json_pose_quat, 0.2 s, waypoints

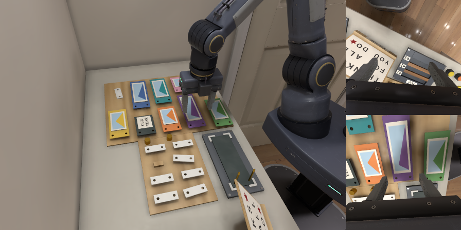R 376 -328 67, -1 0 -100, -93 38 1, 68. L 460 183 196, 0 0 -100, 0 100 0, 110. Base. Camera 747 60 551, -42 -58 -70, -83 56 3
{"right": {"position": [0.376, -0.328, 0.067], "rotation": [0.002, 0.558, -0.830, -0.003], "gripper": 0.068}, "left": {"position": [0.460, 0.183, 0.196], "rotation": [0.001, 0.000, -1.000, 0.000], "gripper": 0.110}, "base": [0.000, 0.000, 0.000]}

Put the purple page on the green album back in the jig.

{"right": {"position": [0.375, -0.332, 0.043], "rotation": [-0.001, 0.565, -0.825, 0.000]}, "base": [0.000, 0.000, 0.001]}
